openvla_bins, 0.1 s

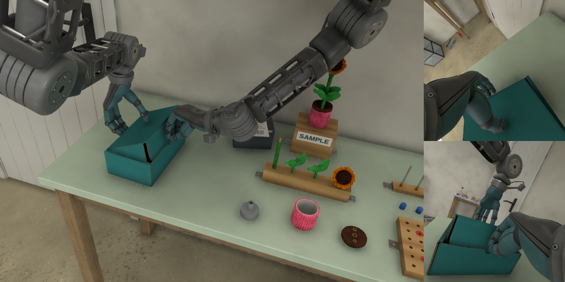R -110 -14 949, -53 56 63, -59 -78 19, 0, tips 14 41 124, 21 50 124, 4 49 124, -13 51 122. L -218 -50 982, 46 80 38, 85 -27 -45, 67, tips 15 -6 124, 21 -88 125, 4 -88 125, -12 -88 121. Base. Camera 1452, 5 -79 -61

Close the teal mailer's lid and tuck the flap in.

128 128 127 128 128 128 0 128 127 128 128 128 128 128 128 128 128 128 128 128 129 128 129 127 129 176 128 128 128 128 128 128 128 128 128 128 128 128 128 128 128
